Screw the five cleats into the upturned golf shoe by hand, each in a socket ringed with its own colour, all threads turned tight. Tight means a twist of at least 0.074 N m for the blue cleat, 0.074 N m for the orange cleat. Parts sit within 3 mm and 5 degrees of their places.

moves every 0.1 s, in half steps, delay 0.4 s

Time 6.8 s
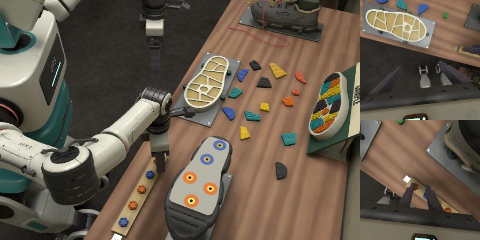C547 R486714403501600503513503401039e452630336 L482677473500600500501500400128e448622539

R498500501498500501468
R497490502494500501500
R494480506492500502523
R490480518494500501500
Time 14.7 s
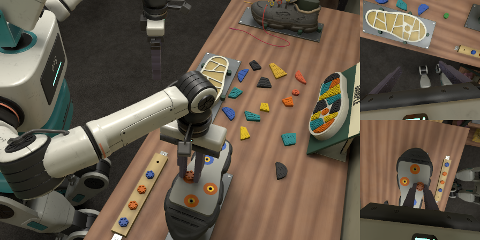C547 R505675366500600500412500547024e440615331 L482677473500600500501500400128e448622539

R500504500500612500500e501504497
R500502500500612500500
R500502500500610500500
R500502500500610500500e499502498
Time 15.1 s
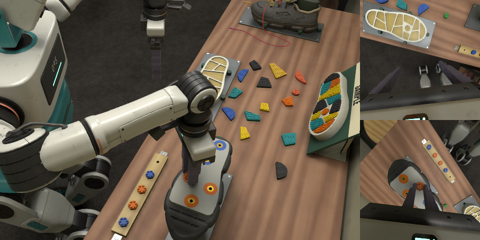C547 R505675366500600500477500597024e439613332 L482677473500600500501500400128e448622539

R500502500500612500500
R500502500500612500500e501506497
R500502500500612500500
R500502500500612500500e501502497
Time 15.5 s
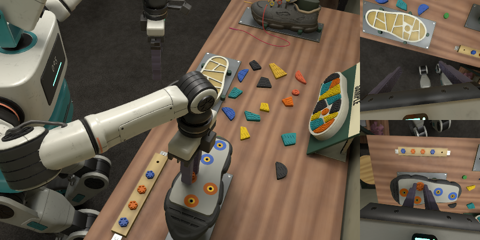C547 R505675366500600500558500582024e439612332 L482677473500600500501500400128e448622539

R500502500500610500500
R500502500500608500500
R500502500498600501511
R500502500500564500500
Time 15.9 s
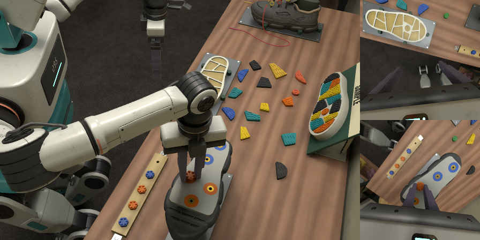C547 R505675366500600500600500510024e439613332 L482677473500600500501500400128e448622539

R500502500500524500500
hold
R500500500500490500500
R500500500500448500500
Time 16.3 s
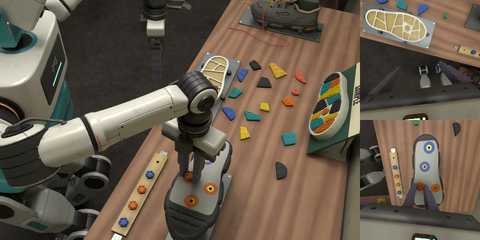C547 R505675366500600500582500443024e438611333 L482677473500600500501500400128e448622539

R500500500500408500500
R500500500500390500500
R500500500500386500500
R500500500500384500500
